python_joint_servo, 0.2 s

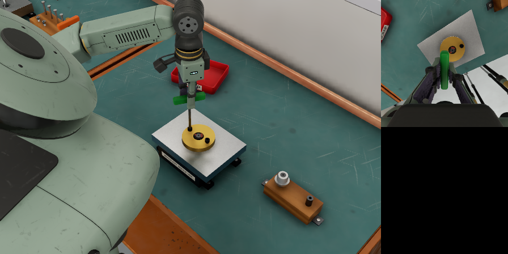R joints -63 107 63 116 62 105 164, 602 4 196, 0 0 -100, -70 -71 0, 14. Torso joints 575. Base. Camera -151 -450 1006, 60 36 -72, 51 -86 -1
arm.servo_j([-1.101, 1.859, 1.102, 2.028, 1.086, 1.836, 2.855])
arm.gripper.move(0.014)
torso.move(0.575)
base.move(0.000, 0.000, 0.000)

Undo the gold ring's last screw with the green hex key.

arm.servo_j([-1.103, 1.854, 1.107, 2.034, 1.090, 1.830, 2.854])
arm.gripper.move(0.000)
